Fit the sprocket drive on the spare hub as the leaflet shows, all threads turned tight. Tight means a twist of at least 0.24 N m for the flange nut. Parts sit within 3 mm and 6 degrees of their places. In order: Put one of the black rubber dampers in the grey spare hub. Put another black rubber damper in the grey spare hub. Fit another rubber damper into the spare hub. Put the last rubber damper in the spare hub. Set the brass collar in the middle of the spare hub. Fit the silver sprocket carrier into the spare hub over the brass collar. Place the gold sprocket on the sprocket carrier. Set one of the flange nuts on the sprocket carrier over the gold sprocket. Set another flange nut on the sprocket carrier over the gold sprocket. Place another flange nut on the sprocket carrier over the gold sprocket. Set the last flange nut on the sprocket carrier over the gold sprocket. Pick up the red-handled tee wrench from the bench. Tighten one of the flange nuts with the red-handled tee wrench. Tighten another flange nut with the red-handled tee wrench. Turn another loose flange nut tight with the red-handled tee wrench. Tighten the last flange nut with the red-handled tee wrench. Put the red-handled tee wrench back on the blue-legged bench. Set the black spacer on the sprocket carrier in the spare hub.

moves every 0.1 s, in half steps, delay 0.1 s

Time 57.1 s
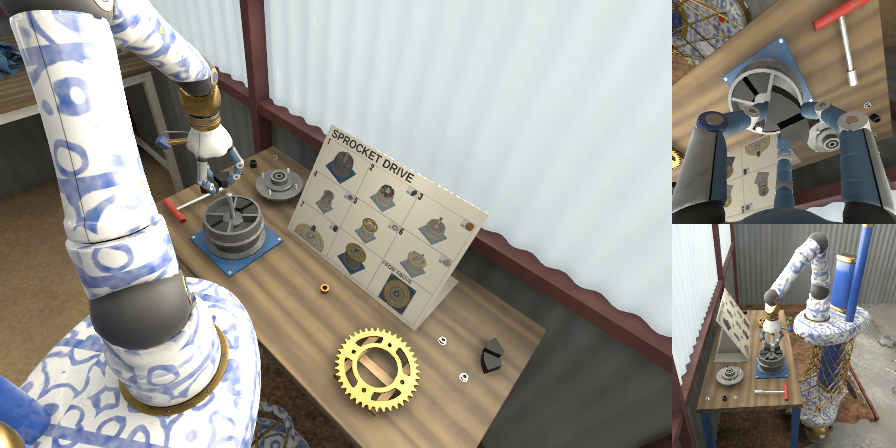C546 R440646415500600499523501597042t500472646i526515646m476515646e432532352

hold
R500500500
Rm506496498
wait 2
R502514498500502500500
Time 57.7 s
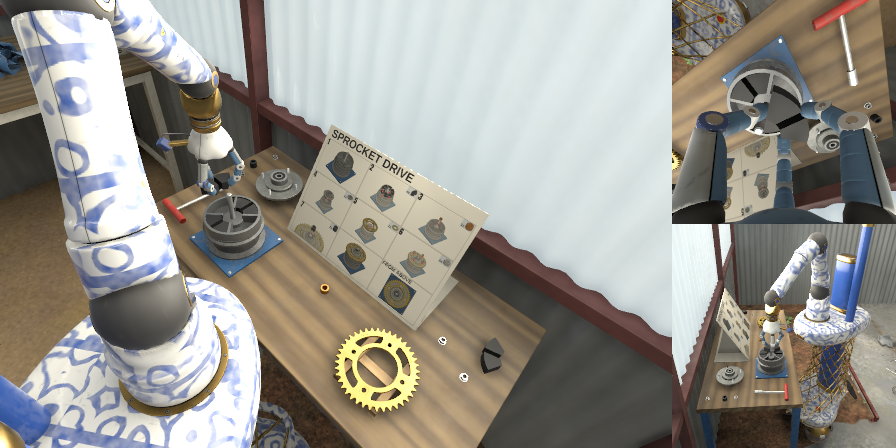C546 R440646415500600500523500597042t500472646i526515646m476514646e432532352

R505530497
R505540497
R502540498
R502536498
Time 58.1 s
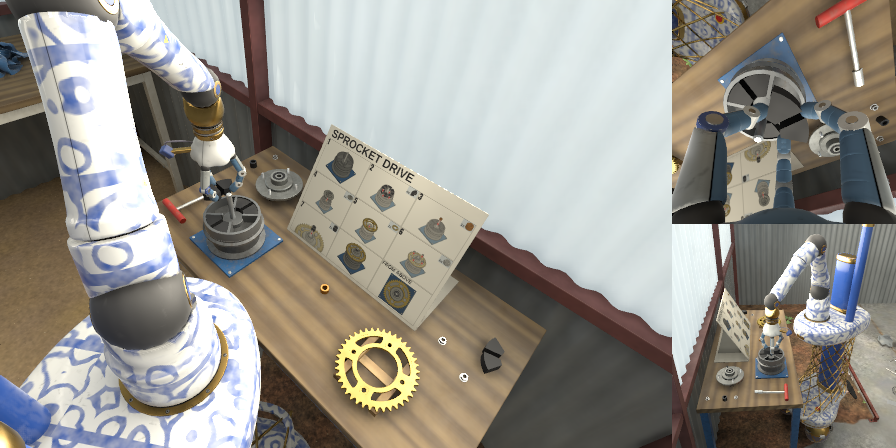C546 R441652414500600499524501597042t500472646i526515646m476514646e432535356

R502530498
R500518498
hold
hold
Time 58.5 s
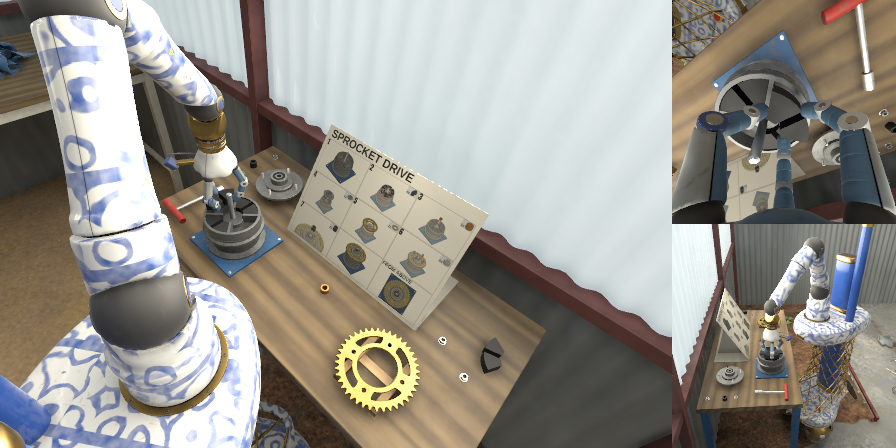C546 R441658414500600499524500597042t500472646i526515646m476514646e431537358

hold
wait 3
R500506502498500502500
R500512502
R500516502
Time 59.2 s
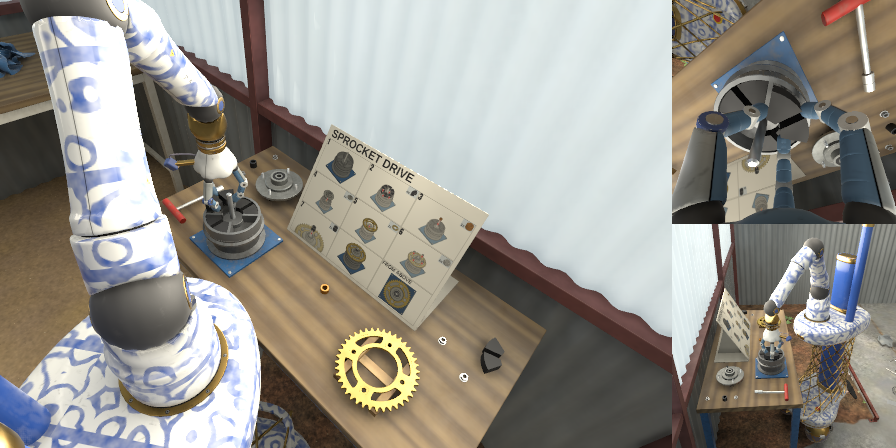C546 R441659414499600499524502597042t500472646i526515646m476514646e432537360

R500514500
R500508500
hold
hold
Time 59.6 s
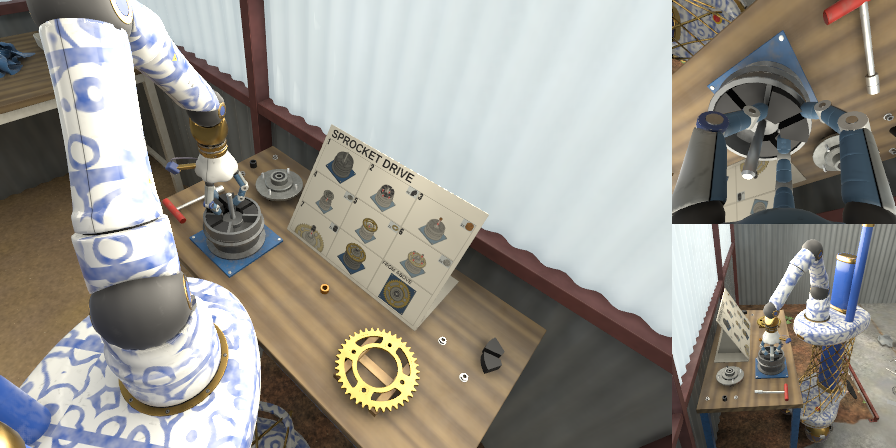C546 R441661414499600499524501597042t500471646i526515646m475514646e432538361

hold
R500500500
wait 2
Rt500502499i496498499m503499499
Rt500501500i500500501m501500500
Rt500499500i501501500m499501500
Rt500498500i502501500m499501500
Rt500498500i502501500m498501500
Rt500498500i502501500
Ri502501500
